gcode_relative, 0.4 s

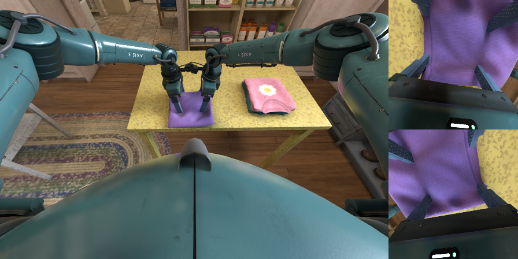R 570 -35 826, 6 18 -98, 100 -2 6, 110. L 565 59 826, 7 -17 -98, -100 3 -7, 110. Base. Head 0 56. Camera 100 0 1281, 56 0 -83, 0 -100 0

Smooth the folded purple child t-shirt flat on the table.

T1 G91 G1 X-3.0 Y0.1 Z8.2 A0.0 B-7.9 C0.0 S110.0
T2 G91 G1 X-3.1 Y-0.1 Z8.3 A-0.3 B-7.6 C-0.2 S110.0
